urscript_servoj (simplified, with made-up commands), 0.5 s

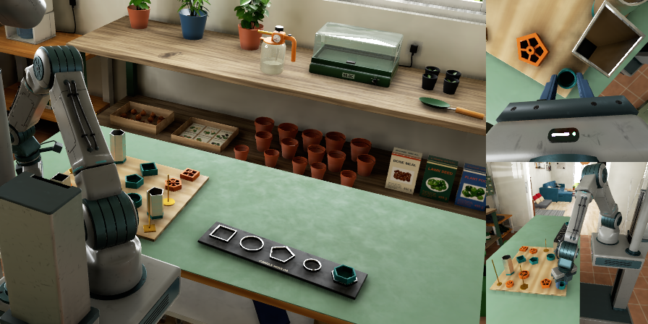R joints -54 42 11 102 -27 44 132, 331 426 34, 14 -15 -98, -76 -65 -1, 37. Torso joints 522. Base. Camera -868 -679 1047, 81 32 -49, 40 -91 6
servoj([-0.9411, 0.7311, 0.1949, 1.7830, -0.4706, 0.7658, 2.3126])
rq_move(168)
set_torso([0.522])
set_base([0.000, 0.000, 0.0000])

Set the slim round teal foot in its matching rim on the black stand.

servoj([-0.9258, 0.6553, 0.2161, 1.7750, -0.4337, 0.8443, 2.2712])
rq_move(255)
set_base([0.000, 0.000, -0.0005])
